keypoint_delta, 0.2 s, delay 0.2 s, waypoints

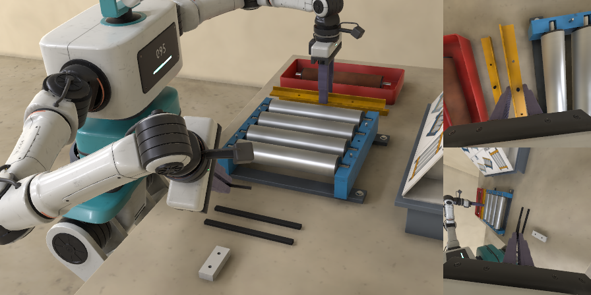R -39 520 760, 22 71 67, -22 71 -67, 5. L 236 686 1400, 0 100 0, -43 0 -90, 32. Base. Camera 755, -4 51 86, 100 8 0

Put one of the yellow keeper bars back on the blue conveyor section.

R499500500500503497502497503 L500491500514500527487500469 B500500500
